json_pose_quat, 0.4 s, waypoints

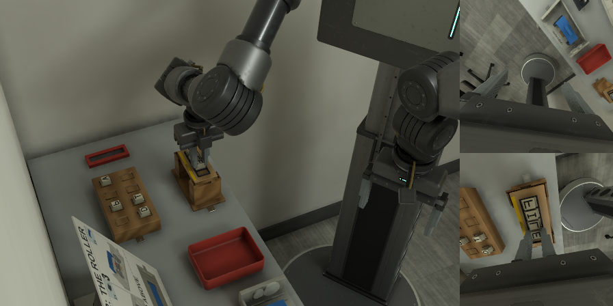R 251 -393 890, 0 0 -100, -84 55 0, 18. L 370 112 1120, 0 0 -100, 0 -100 0, 110. Base. Camera 1111 214 1905, -62 -38 -68, -53 85 2
{"right": {"position": [0.251, -0.393, 0.890], "rotation": [0.001, -0.475, 0.880, -0.001], "gripper": 0.018}, "left": {"position": [0.370, 0.112, 1.120], "rotation": [0.000, 1.000, 0.000, 0.000], "gripper": 0.110}, "base": [0.000, 0.000, 0.000]}

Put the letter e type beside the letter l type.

{"right": {"position": [0.251, -0.393, 0.886], "gripper": 0.000}, "left": {"position": [0.371, 0.112, 1.120]}}
